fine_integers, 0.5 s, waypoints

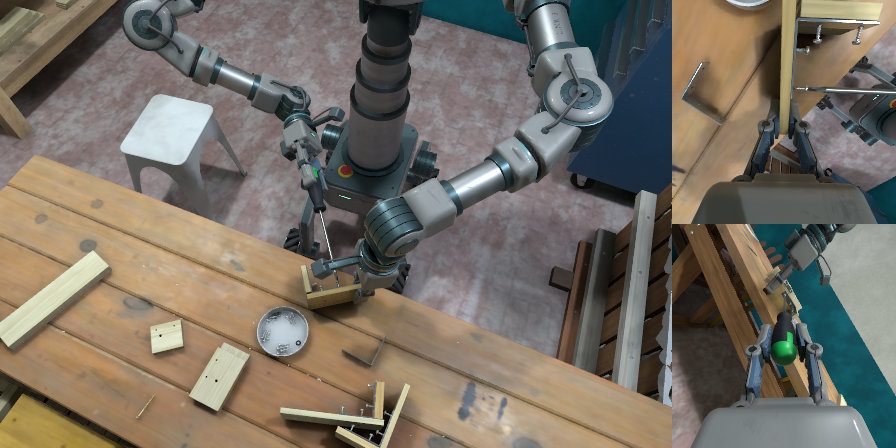R 444 -20 801, 83 56 0, 30 -44 85, 30. L 625 134 777, 9 -14 -99, -85 -53 0, 8. Base. Camera 962 191 1574, -49 -15 -86, -33 94 2
44432,-1992,80145,14124,14670,19865,3022,62533,13419,77702,26691,-14768,2238,770,0,0,0

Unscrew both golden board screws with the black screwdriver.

44687,-2114,80145,25741,6294,24830,0,62502,13321,77701,26600,-14837,2285,0,-19,-10,-1
